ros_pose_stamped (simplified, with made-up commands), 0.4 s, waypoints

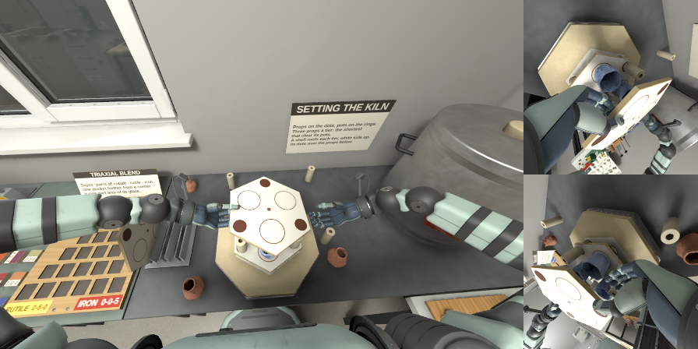R 384 -188 226, 0 98 18, 0 18 -98, 36, tips 13 15 104, 18 63 106, 3 64 105, -10 65 103. L 384 45 264, 7 -99 13, -2 13 99, 4, tips 14 -30 104, 20 -46 105, 4 -47 105, -10 -46 101. Base. Head -4 49. Camera 132 -6 698, 66 -5 -75, -7 -100 0
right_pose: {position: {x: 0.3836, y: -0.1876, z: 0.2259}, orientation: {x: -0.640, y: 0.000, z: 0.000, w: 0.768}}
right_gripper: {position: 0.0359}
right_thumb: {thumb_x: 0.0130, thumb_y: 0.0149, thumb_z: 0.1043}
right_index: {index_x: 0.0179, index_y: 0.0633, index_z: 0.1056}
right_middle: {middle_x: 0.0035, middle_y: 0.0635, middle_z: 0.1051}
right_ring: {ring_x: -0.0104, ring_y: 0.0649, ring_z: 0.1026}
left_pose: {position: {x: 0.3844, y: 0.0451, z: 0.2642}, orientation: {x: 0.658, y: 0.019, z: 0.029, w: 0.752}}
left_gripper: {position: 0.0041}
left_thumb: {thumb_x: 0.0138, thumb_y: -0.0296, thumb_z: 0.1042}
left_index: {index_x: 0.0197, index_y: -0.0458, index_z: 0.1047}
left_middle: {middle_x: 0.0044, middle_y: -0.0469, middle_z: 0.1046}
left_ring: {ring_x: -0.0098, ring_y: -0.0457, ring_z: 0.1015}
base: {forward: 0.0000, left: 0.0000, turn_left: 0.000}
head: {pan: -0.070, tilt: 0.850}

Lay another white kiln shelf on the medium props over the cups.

right_pose: {position: {x: 0.3914, y: -0.1640, z: 0.2284}, orientation: {x: -0.644, y: -0.008, z: 0.012, w: 0.765}}
right_gripper: {position: 0.0244}
right_thumb: {thumb_x: 0.0130, thumb_y: 0.0199, thumb_z: 0.1043}
right_index: {index_x: 0.0179, index_y: 0.0554, index_z: 0.1056}
right_middle: {middle_x: 0.0035, middle_y: 0.0573, middle_z: 0.1051}
right_ring: {ring_x: -0.0104, ring_y: 0.0569, ring_z: 0.1026}
left_pose: {position: {x: 0.3840, y: 0.0449, z: 0.2659}, orientation: {x: 0.652, y: 0.019, z: 0.028, w: 0.758}}
left_gripper: {position: 0.0000}
left_thumb: {thumb_x: 0.0167, thumb_y: -0.0596, thumb_z: 0.0888}
left_index: {index_x: 0.0160, index_y: -0.0300, index_z: 0.0969}
left_middle: {middle_x: 0.0043, middle_y: -0.0396, middle_z: 0.1017}
left_ring: {ring_x: -0.0094, ring_y: -0.0423, ring_z: 0.1002}
base: {forward: 0.0001, left: 0.0001, turn_left: 0.000}
